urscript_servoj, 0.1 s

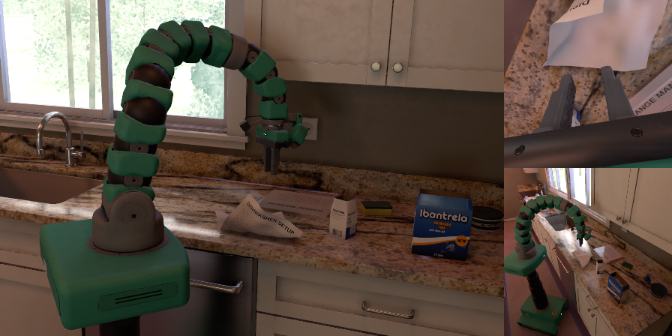R joints 5 6 -26 22 52 25 -5, 500 174 204, -1 0 -100, -4 100 0, 30. Torso joints 423. Camera -260 -1191 619, 44 86 -26, 89 -45 3
servoj([0.0877, 0.1017, -0.4552, 0.3810, 0.8996, 0.4331, -0.0897])
rq_move(186)
set_torso([0.423])

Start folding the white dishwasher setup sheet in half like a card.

servoj([0.1093, 0.1004, -0.4636, 0.3768, 0.9145, 0.4437, 0.0680])
